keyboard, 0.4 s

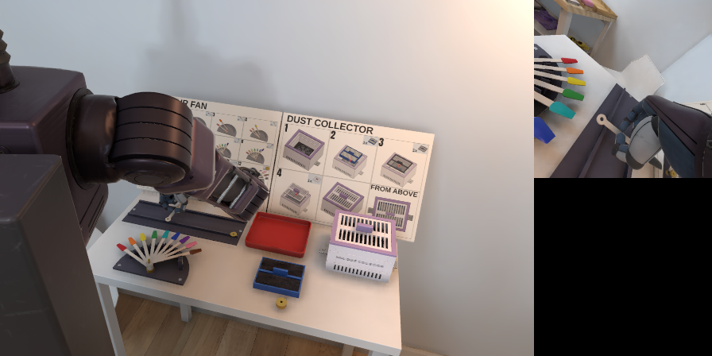R -230 691 868, 0 100 -1, -95 0 31, 0, tips 14 29 91, 16 45 92, 5 36 55, -8 33 50, -17 32 45. Base. Camera 722, 3 55 84, 100 -5 0

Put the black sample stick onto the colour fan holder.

> d2 r16 s15 e8
